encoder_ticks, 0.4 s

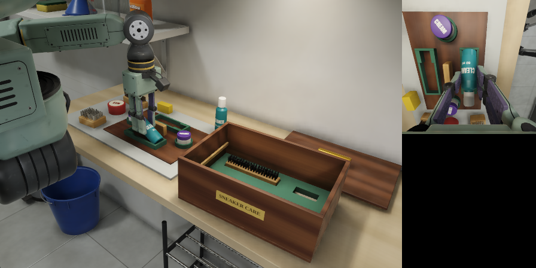R joints -85 101 77 125 73 94 50, 580 137 64, 0 -1 -100, -100 1 0, 31. Torso joints 600. Base. Camera 72 -437 462, 69 53 -49, 62 -79 3
1076,3195,2927,3465,2883,3117,2614,31,600,0,0,2048

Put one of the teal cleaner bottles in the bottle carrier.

1076,3187,2949,3472,2907,3108,2613,0,599,0,0,2048
